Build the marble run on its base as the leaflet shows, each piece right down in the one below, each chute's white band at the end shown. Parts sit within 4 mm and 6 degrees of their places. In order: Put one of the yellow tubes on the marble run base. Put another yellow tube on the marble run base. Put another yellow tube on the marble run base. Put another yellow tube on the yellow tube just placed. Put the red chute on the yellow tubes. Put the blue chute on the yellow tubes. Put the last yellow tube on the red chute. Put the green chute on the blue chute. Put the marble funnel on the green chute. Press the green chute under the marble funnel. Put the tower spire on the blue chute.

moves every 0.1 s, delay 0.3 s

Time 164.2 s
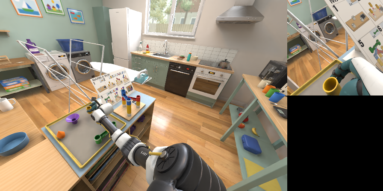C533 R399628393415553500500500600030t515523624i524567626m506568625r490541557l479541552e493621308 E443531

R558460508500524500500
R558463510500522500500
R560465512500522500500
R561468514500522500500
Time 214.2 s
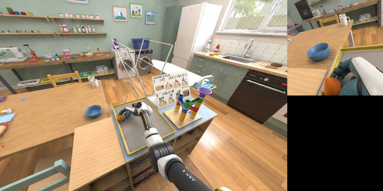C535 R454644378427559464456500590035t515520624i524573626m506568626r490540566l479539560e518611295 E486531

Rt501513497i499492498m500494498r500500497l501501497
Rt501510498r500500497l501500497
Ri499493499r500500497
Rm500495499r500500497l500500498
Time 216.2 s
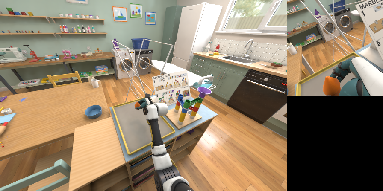C535 R494615386424559528535500594031t516523625i524571626m506568625r490543556l478542551e525626278 E486531

R559473509500534499500
R558473510500535499500
R556474510500535499500
R554476510500534499500
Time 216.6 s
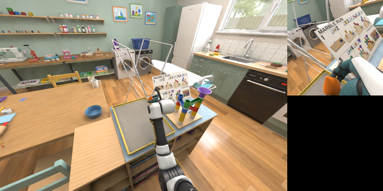C535 R518604391443559557571501570031t516523625i524571626m506568625r490543556l478542551e528625281 E486531

R552478509500534499500
R549479509500534500500
R545481509500534500500
R542484509499535499500
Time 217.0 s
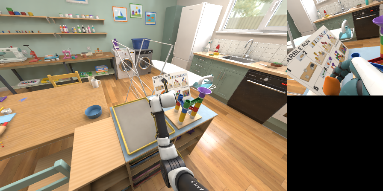C535 R543595396478559578596500527031t516523625i524571626m506568625r490543556l478542551e531619290 E486531

R538489508499535499500
R533494507500534499500t500515497
R525503505500533500500t500513497i499492498m501495498
R517510504500529500500t500511498i499493499m501496498
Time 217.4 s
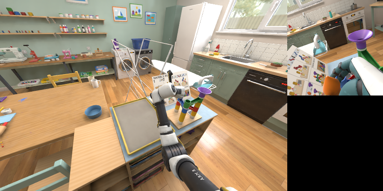C535 R559590399509559580599500488031t516523625i524571626m506568625r490543556l478542551e532609301 E486531

R509515502500520500500
R503515500500510500500
R500510498
hold
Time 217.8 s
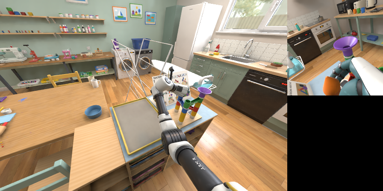C535 R569592401541559570586500449032t515523625i524571626m506568625r490543556l478542551e531597309 E486531

R499499498500500500500
hold
R499498499
hold
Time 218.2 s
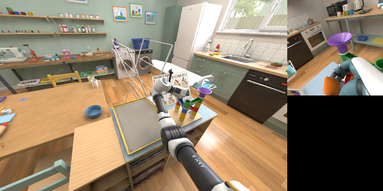C535 R570596401545559567583500445032t515523625i524571626m507568625r490543556l478542551e531597309 E486531

R499499499501500498500
R499502498503500496500
R499505498503500496500
R499504498
R499503499501500499500
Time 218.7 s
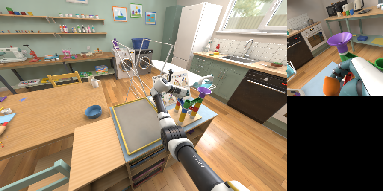C535 R570596401545558568583499445032t515523625i524571626m507568625r490543556l478542551e530598308 E486531

R499503498
R499504498
R499504498
R499504499
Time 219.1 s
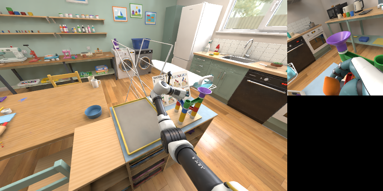C535 R570598401547555569583498445032t515523625i524571626m507568625r490543556l478542551e531600307 E486531

R499504498
R499503498
hold
Rt502513498i498493498
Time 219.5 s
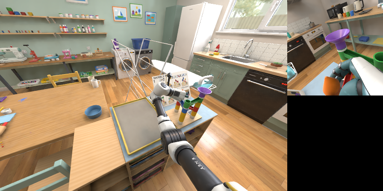C535 R570600401547555569583498445032t515523625i524571626m507568625r490543556l478542551e531601307 E486531

R499498499500500500500t502515497i498492498m499494499
Ri498491498
Rm499494498
hold
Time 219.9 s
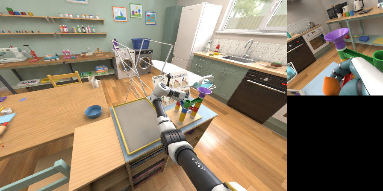C535 R570601401547554569583498445032t516523625i524571626m507568625r490543556l478542551e531601307 E486531

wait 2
Rt501510498i499494499m500497499
Rt500502500i500499500m500499500
Rt500498500i500502500m500501500
Rt500496500i500503500m500503500
Rt500494500i500506500m500507500r500500501l500500501
Rt500492500i500508500m500511500r500499504l500499504
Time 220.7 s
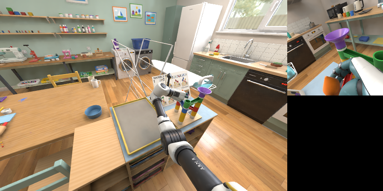C535 R570600401547555569583498445033t516522625i524572626m506569625r490543556l478542551e531601307 E486531

Ri500505500m500508500l500499503
Rt500497500r500498506l501498505
Rr500500504l500499503
Rr500500504l500500503
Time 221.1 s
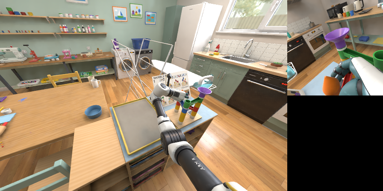C535 R570601401547555569583498445048t516515625i524579626m506578625r490542558l478541553e531601307 E486531

Rr500500502l500500502
Rr500500502
hold
Rr500499501l501500501
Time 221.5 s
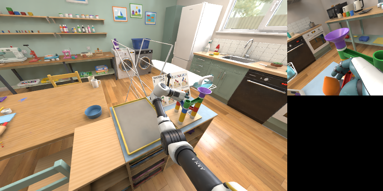C535 R570601401547555569583498445051t515513625i524580626m506580625r490541564l478540557e531601307 E486531

Rr500499501
hold
R498490497r500500501l500499501
R497478495
R494459491
R492445487
R490444478
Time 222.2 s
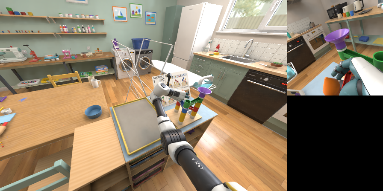C535 R570598400547555569583498445051t515513625i524580626m506580625r490540566l479539560e530600307 E486531

R489455467
R488478454
R487497443
R487513437
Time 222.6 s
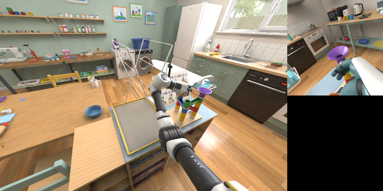C535 R566579393547555569583498445051t516513625i524580626m506580625r490540566l479539560e528598308 E486531

R487518435
R488518440
R489517447
R491514458
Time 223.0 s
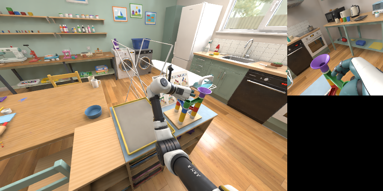C535 R562581371547555570584498445051t516513625i524580626m506580625r490540566l479539560e524612296 E486531

R493511468
R495507480
R498503490
hold
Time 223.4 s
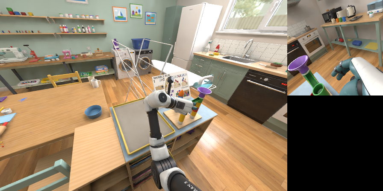C535 R559587354547555570584498445051t516513625i524580626m506580625r490540566l479539560e519621283 E486531

hold
R499498499
hold
hold
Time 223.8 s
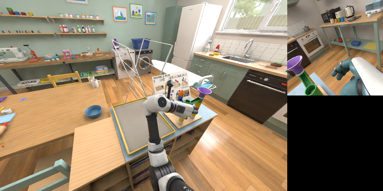C535 R558588352547555569583498445051t516513625i524580626m506580625r490540566l479539560e518623281 E486531

hold
hold
hold
hold
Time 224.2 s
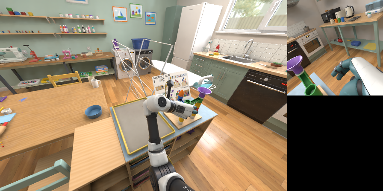C535 R558588352547555569583498445051t516513625i524580626m506580625r490540566l479539560e518622281 E486531

hold
hold
hold
hold
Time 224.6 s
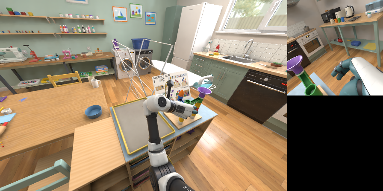C535 R558588352547555569583498445051t516513625i524580626m506580625r490540566l479539560e518622281 E486531

done
